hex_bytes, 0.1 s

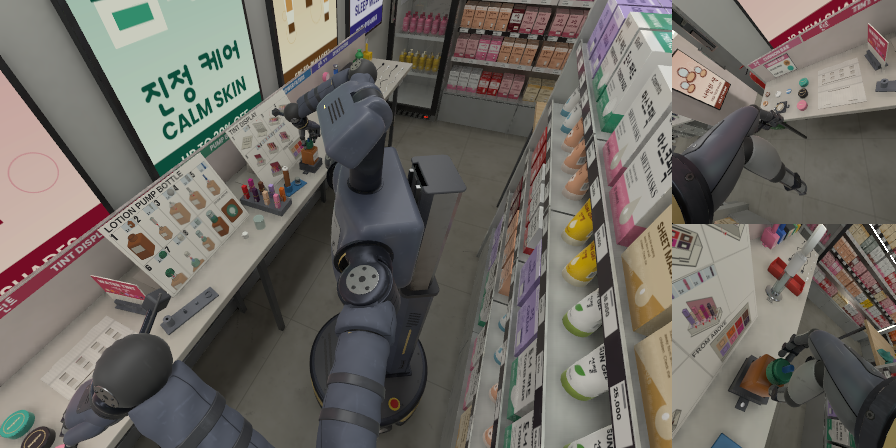R -144 780 1251, 1 100 0, 46 0 89, 47, tips 15 16 124, 24 78 126, 6 78 125, -10 40 65, -22 39 59. L -334 548 133, 0 100 0, 100 0 7, 96, tips 15 12 123, 21 -106 124, 4 -106 125, -13 -107 122, -28 -104 102. Base. Camera 1731, -2 72 69, 100 3 0

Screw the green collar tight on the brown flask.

8098027FD80F80254B807800800800800800800800800800800800800800800800800800800800800800000800800800800800800800800800800800800800800800800800800
